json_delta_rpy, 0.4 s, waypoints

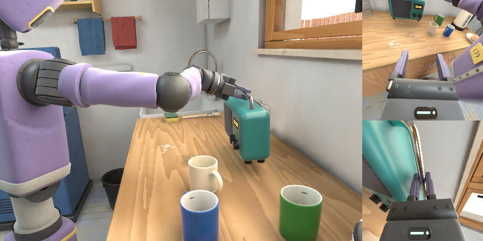R 460 -451 218, 58 -72 -37, 18 -34 92, 12. L 255 61 230, 15 -97 -21, -98 -17 11, 58. Camera -326 -670 372, 83 48 -28, 48 -87 -6

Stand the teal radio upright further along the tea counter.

{"right": {"position": {"x": -15.7, "y": 78.2, "z": 2.0}, "rotation": {"roll": -0.2, "pitch": 0.0, "yaw": -4.8}, "grip": 0.01}, "left": {"position": {"x": -1.2, "y": -22.4, "z": -31.2}, "rotation": {"roll": -9.4, "pitch": 12.7, "yaw": 0.6}, "grip": 0.77}}
